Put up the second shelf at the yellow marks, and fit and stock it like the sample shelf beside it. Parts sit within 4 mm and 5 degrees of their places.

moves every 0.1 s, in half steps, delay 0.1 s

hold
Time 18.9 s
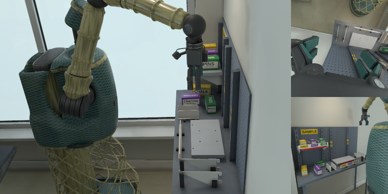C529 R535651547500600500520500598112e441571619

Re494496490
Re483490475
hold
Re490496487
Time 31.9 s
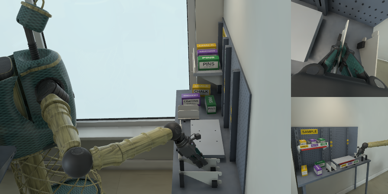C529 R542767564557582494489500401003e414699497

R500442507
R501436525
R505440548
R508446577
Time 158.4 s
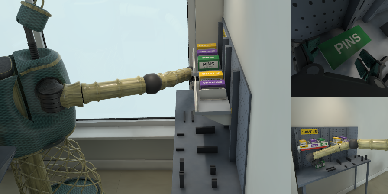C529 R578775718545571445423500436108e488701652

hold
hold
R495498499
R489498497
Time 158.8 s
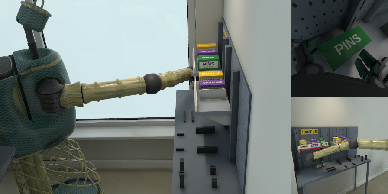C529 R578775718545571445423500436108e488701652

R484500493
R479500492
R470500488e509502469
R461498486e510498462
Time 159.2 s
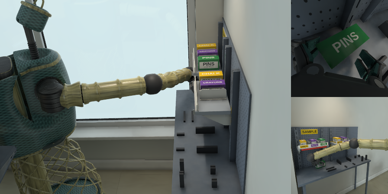C529 R574775716545571445423500436108e490700647

R458500483
R456500484
R458500483
R458498481
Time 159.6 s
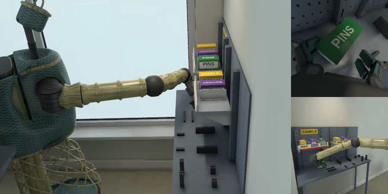C529 R565775713546571446423500436108e492698638

R457500479
R460500480
R470500485
R481496492
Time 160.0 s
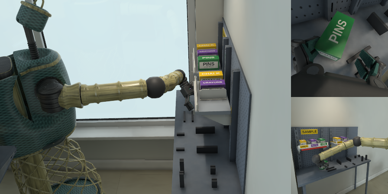C529 R556775709546570446423500436108e493697631

R494484501
R502468508
R502448508
R501436502
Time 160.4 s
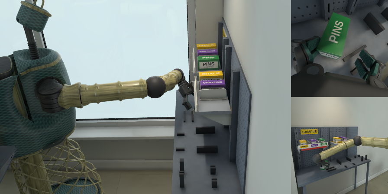C529 R556770709545571445423500436108e493693631

R507434496496502498500
R515444491494502494500
R533466481487502489500
R548484467479504485500
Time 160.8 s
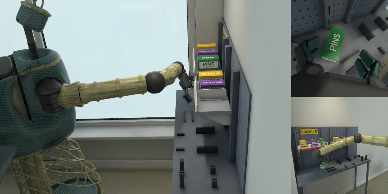C529 R558757708547568443422500437108e493687631

R544496469479504485500
R535498477486502488500
R517498490493500492500
hold
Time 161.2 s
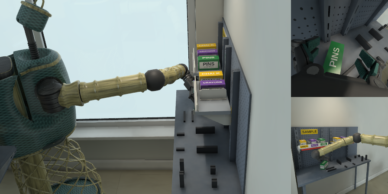C529 R567756702551555434421500439108e492687634

hold
R500500500
hold
hold
hold
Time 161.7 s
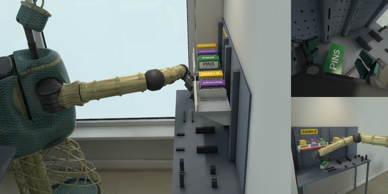C529 R567756702552555434421500439108e492687634

R499502503498500501468
R500506507
R500518507
R502528503
R505532497
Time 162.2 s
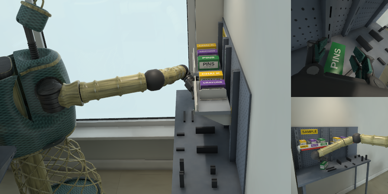C529 R567759703551554434421499439076e492689637

R506532494
R503526493
R501518497
hold
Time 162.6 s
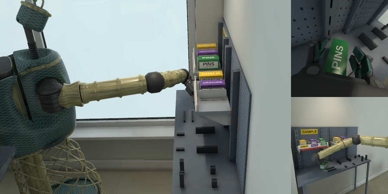C529 R568765702551554433421499439076e492692637

hold
hold
R500500500
R500500500500502500477
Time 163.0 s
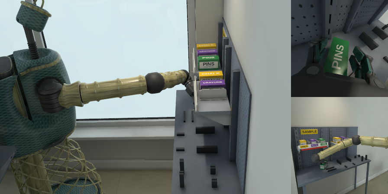C529 R568766702551554434421499439076e492692637

hold
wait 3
R500498500500500500497
hold
hold
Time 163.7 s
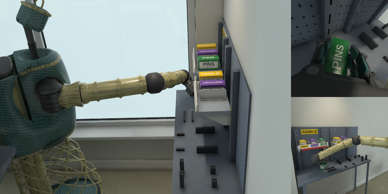C529 R568766702551555433421499439055e492693637

R497490499
R491480496500498500500
R473466486502494499500
R454456474501490497500e505448439
R432452459500484500500e502410433
